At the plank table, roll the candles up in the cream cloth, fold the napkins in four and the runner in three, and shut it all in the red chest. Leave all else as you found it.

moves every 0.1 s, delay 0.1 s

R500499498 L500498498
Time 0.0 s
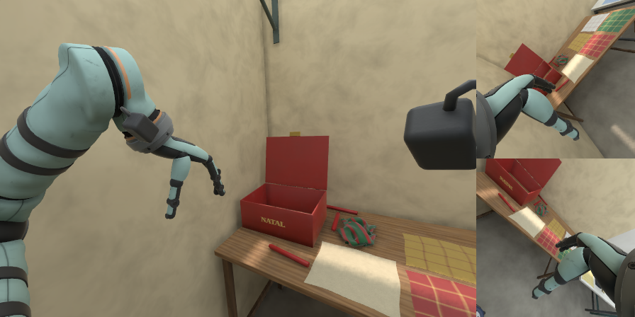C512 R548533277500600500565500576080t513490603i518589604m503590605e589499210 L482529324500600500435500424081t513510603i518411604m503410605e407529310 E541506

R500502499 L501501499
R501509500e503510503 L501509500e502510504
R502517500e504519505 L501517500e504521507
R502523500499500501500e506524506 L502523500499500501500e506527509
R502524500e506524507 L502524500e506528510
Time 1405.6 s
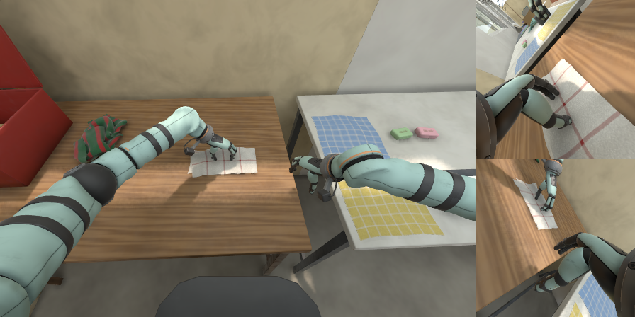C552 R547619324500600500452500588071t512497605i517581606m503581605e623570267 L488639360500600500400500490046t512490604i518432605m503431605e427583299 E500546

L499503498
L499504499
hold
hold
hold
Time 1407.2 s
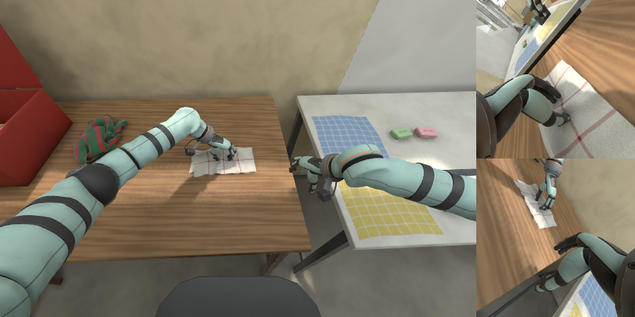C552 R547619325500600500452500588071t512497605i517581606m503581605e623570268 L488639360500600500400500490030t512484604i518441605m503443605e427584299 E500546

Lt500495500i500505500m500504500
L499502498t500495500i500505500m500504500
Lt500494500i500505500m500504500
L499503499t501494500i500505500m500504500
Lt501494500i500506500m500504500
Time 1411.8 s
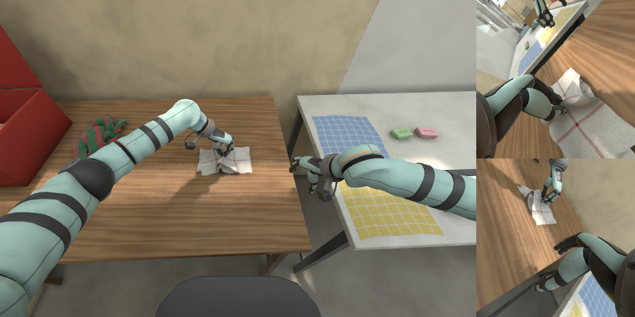C552 R547619324500600500452500588071t512497605i517581606m503581605e623570267 L489632359500600500400500490000t513471604i518460605m507459605e425581300 E500546

L499491499
L498483499
L498477499
L499473499
L499472499
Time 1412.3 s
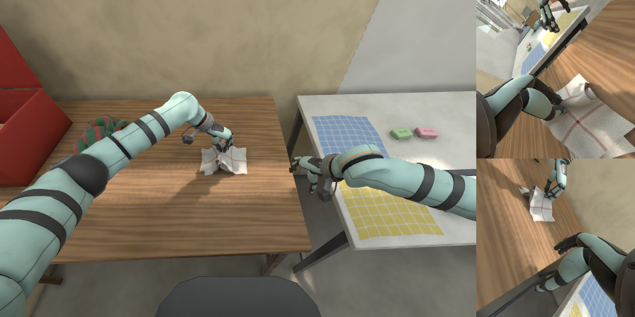C552 R547619324500600500452500588071t512497605i517581606m503581605e623570267 L489623360500600500400500490000t513471604i518460605m507459605e423577301 E500546

L498472499
L498472499
L499472498
L499472499
L499473499
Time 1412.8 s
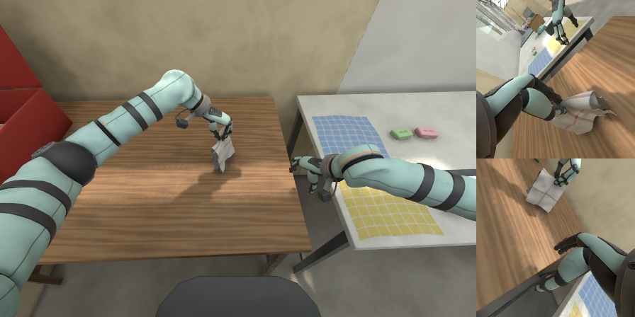C552 R547619324500600500452500588071t512497605i517581606m503581605e623570267 L489608359500600500400500490000t513471604i518460605m507459605e420570303 E500546

L498479499
L499486498
L499492499
L499496499
hold
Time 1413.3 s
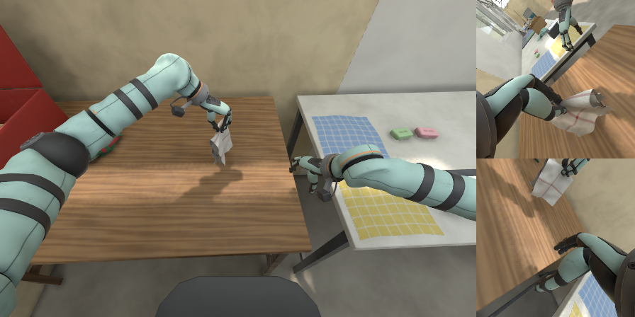C552 R547619324500600500452500588071t512497605i517581606m503581605e623570267 L488601359500600500400500490000t513471604i518460605m507459605e419566304 E500546

hold
hold
hold
hold
hold
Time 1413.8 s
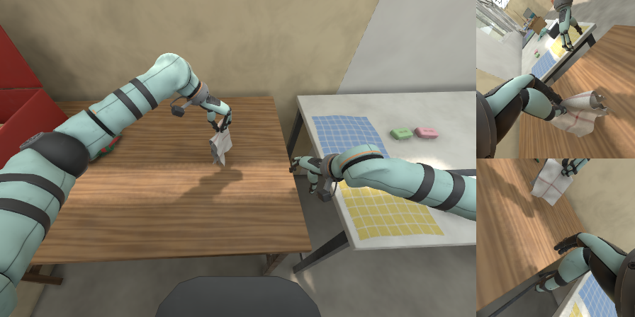C552 R547619324500600500452500588071t512497605i517581606m503581605e623570267 L488602359500600500400500490000t513471604i518460605m507459605e419566304 E500546

hold
hold
hold
hold
L491496493500496500500
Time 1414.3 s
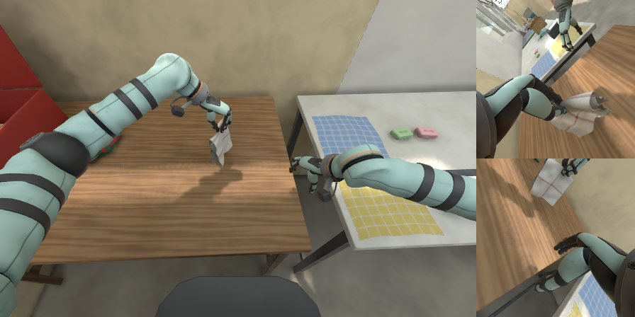C552 R547619324500600500452500588071t512497605i517581606m503581605e623570267 L488602359500600500400500490000t513471604i518460605m507459605e419566304 E500546

L481492486500492500500
L473490481500490500500
L469489478500489500500
L468488477500488500500
L468488477499488500500
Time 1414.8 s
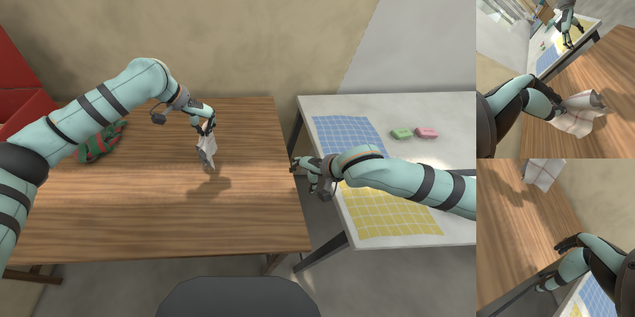C552 R547619324500600500452500588071t512497605i517581606m503581605e623570267 L474597350500600501404500471000t513471604i518460605m507459605e400565295 E500546

L468488478499488500500
L468488478499488500500
L468488477499488499500
L468488477499488500500
L468488477499488500500
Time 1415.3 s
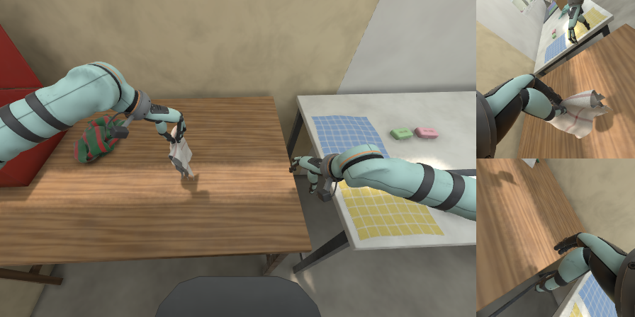C552 R547619324500600500452500588071t512497605i517581606m503581605e623570268 L457591338500600500414500449000t513471604i518460605m507459605e382557279 E500546

L468488478499488500500
L468488478499488500500
L470488478500488500500
L476490483500491500500
L484493488499494500500
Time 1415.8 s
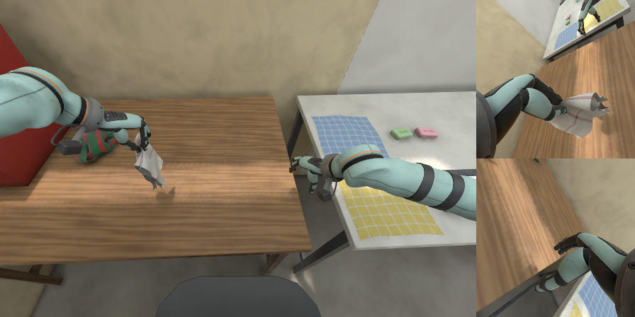C552 R547619325500600500452500588071t512497605i517581606m503581605e623570268 L440586327500600501427501432000t513471604i518460605m507459605e370545261 E500546

L492496494
hold
hold
hold
hold
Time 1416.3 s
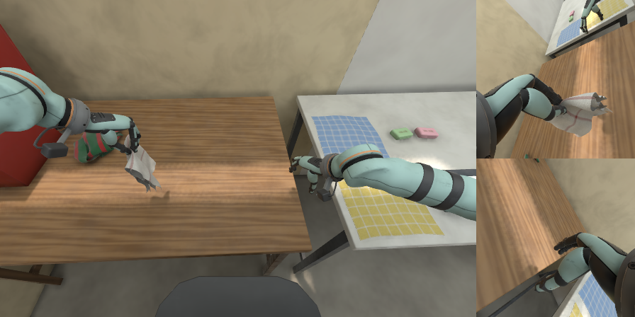C552 R547619325501600500452501588071t512497605i517581606m503581605e623570268 L438585326500600499428500430000t513471604i518460605m507459605e370543258 E500546

hold
L500498498
hold
hold
hold
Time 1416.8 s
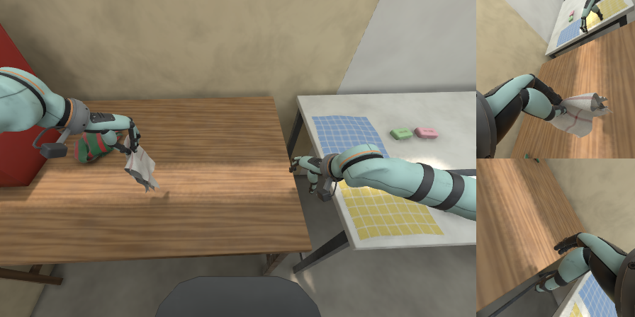C552 R547619325501600500452501588071t512497605i517581606m503581605e623570268 L438585326500600500428500430000t513471604i518460605m507459605e370543258 E500546

R500496499 L501497499
R500490499e499493499 L501490498501500500500e501492500
R501482499e498485497 L500482498e501484499
R501476498e498479497 L500476497e502481499
R500473498e498478498 L500473497e502482500
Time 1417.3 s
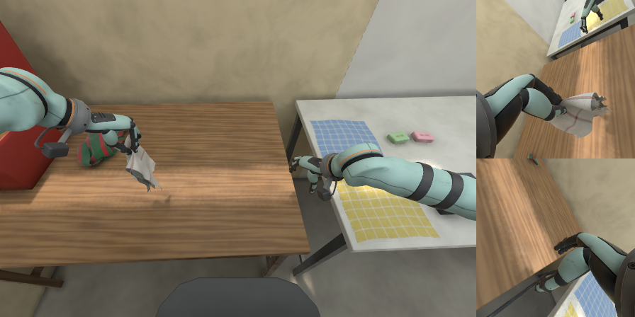C551 R548619327501600500452500588071t512497605i517581606m503581605e623570269 L438584328500600500428501430000t513471604i518460605m507459605e370543260 E500546

R500475499e498479498 L500474499e502482501
R500478500e498480498 L500478500e502483501
R500482500e498482498 L501481500e502484501
R500483499e498483497 L500483500e502484501
R500481499e498482497 L500481499e502483500
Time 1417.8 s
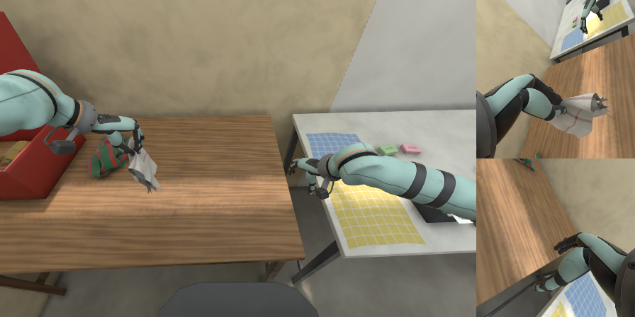C549 R547619332500600500452500588071t512497605i517581606m503581605e622571273 L438585333500600500428500430000t513471604i518460605m507459605e371545264 E500546

R500482499e497482497 L501482499e502484501
R501489498e497488497 L500489499e502488501
R501497499e498496499
hold
L501499500
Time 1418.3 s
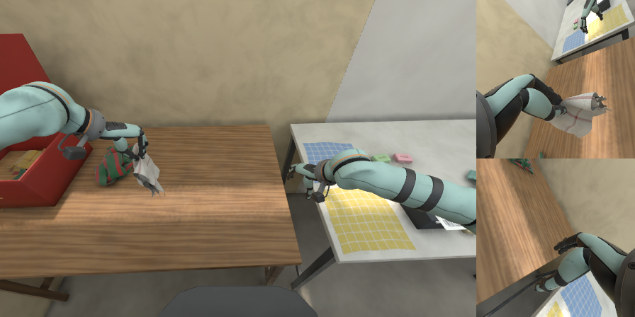C548 R548623335501600500452501588071t512497605i517581606m503581605e621573275 L438588335500600500428500430000t513471604i518460605m507459605e371547267 E500546

hold
hold
hold
B499502499
B497506496
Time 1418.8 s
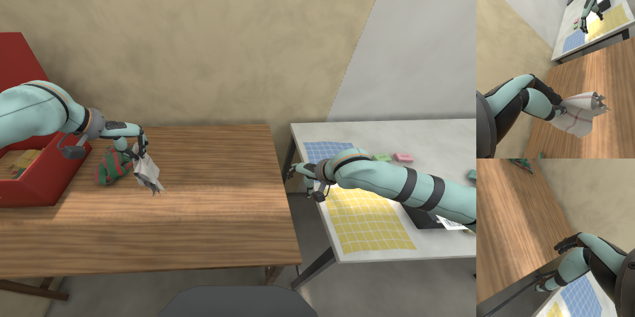C548 R547622334500600500452500588071t512497605i517581606m503581605e621573274 L438587335500600500428500430000t513471604i518460605m507459605e371547266 E500546

B495512492
L497498498500500500500 B493518488
B491525484
B488531480
B486536477
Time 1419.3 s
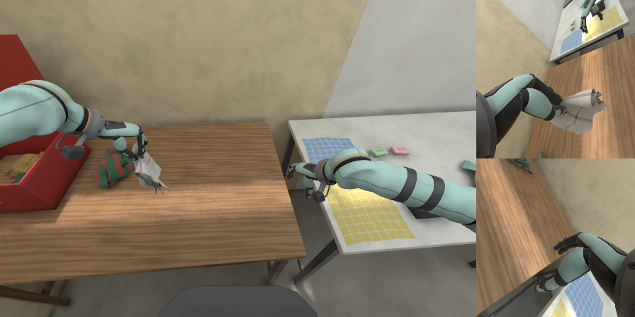C548 R547622334500600500452500588071t512497605i517581606m503581605e620573274 L438587335500600500428500430000t513471604i518460605m507459605e370547265 E500546

L498499498 B484540474
B482545470
B481550467
B480554465
B479558463
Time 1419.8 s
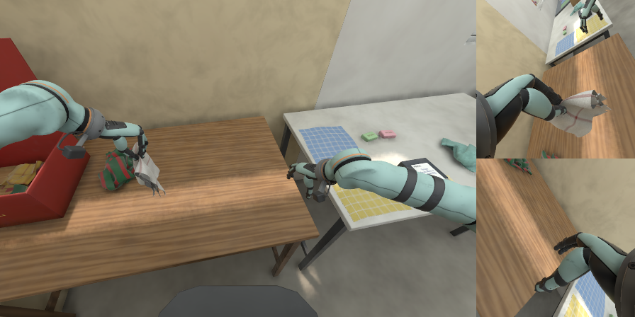C548 R547622334500600500452500588071t512497605i517581606m503581605e620573274 L438587335500600500428500430000t513471605i518460605m507459605e370547266 E500546

B478560461
B477562459
B476565458
B476566457
B476566457
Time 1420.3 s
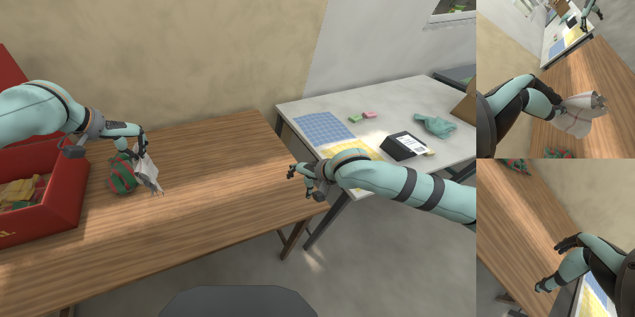C548 R547622335500600500452500588071t512497605i517581606m503581605e621573275 L438587335500600500428500430000t513471605i518460605m507459605e371547267 E500546

B475566457
B475566457
B476565458
B477563459
B478561460
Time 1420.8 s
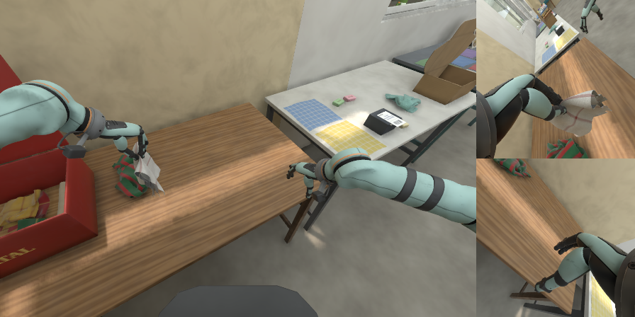C548 R548622335501600500452500588071t512497605i517581606m503581605e621573275 L438587336500600500428500430000t513471605i518460605m507459605e372547267 E500546

B479558462
B479555465
B481551467
B483546470
B484541473
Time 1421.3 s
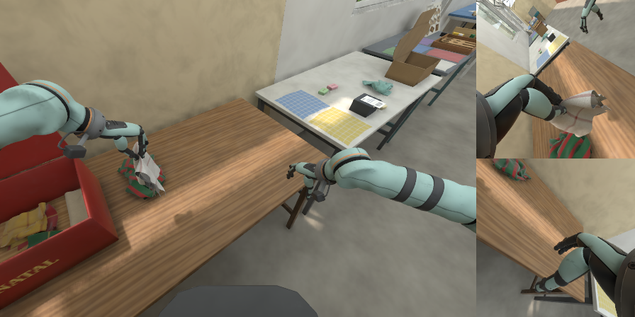C548 R548622335501600500452500588071t512497605i517581606m503581605e622573275 L439588336500600500428500430000t513471605i518460605m507459605e372547267 E500546

B486536476
B488531480
B490526484
B492519487
B495513491
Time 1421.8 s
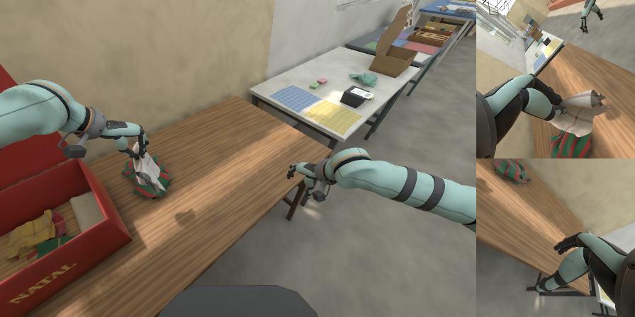C548 R548622335501600500452501588071t512497605i517581606m503581605e622573275 L439588336500600500428500430000t513471605i518460605m507459605e373547267 E500546

B497507495
hold
hold
hold
hold
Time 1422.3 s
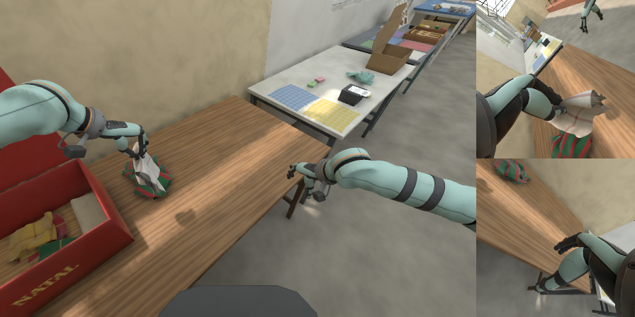C548 R547622334500600500452501588071t512497605i517581606m503581605e621573274 L438587335500600500428500430000t513471605i518460605m507459605e371547266 E500546

hold
hold
E505500
E524501
E555503
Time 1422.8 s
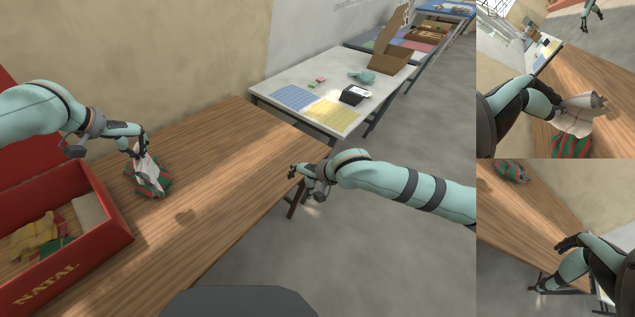C548 R551622333501600500455501589071t512497605i517581606m503581605e623573271 L442587337500600500426500432000t513471605i518460605m507459605e372547270 E502546

E589505
E616507
E631507
E631507
E617506
